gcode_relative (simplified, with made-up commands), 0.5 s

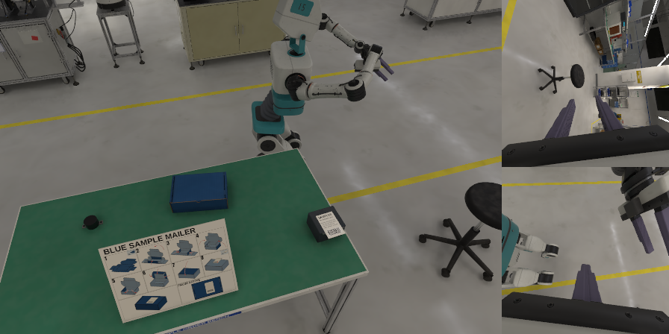R 445 -56 189, 1 42 -91, 100 -3 0, 0. L 655 27 166, 57 -73 -38, 23 -30 93, 50. Base. Camera -244 -1672 1182, 2 69 -72, 100 -4 -1

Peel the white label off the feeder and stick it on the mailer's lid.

T1 G91 G1 X0.0 Y0.0 Z0.0 A0.0 B0.0 C0.0 S0.5
M100 (base) 131.7 -8.0 -7.4
